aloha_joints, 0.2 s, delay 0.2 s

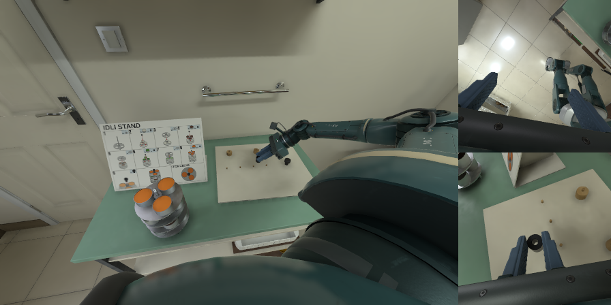R joints 54 86 -81 85 -37 46 -88, 438 -446 127, 43 57 -70, 80 -60 0, 23. L joints 22 135 0 107 138 -100 12, 277 401 502, 0 0 -100, 0 -100 0, 110. Torso joints 420. Base. Head -34 41. Camera 99 -48 596, 62 -42 -66, -56 -83 0
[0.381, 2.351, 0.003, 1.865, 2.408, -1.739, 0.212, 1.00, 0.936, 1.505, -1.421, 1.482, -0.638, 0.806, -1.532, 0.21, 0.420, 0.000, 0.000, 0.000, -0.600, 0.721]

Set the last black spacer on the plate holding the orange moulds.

[0.381, 2.350, 0.002, 1.865, 2.408, -1.739, 0.212, 1.00, 1.000, 1.457, -1.367, 1.713, -0.885, 0.801, -1.281, 0.00, 0.420, 0.000, 0.000, 0.000, -0.598, 0.721]
